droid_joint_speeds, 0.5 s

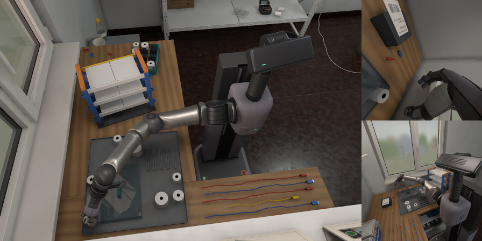R joints 129 91 66 60 -111 -58 -27, 399 -713 198, -11 -49 -86, 98 -22 -1, 51, tips 12 7 104, 20 71 105, 5 71 105, -8 34 55. Torso joints 704. Base. Camera 677 -395 1207, -54 7 -84, 13 99 0

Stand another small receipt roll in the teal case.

[-0.55, -0.29, -0.43, -0.51, 0.56, 0.65, 0.23, 0.36, 0.000, 0.000, 0.000, 0.000, 0.000, 0.000, 0.000, 0.000, 0.000, 0.000, 0.000, 0.000, 0.000, 0.000, 0.000, 0.000]
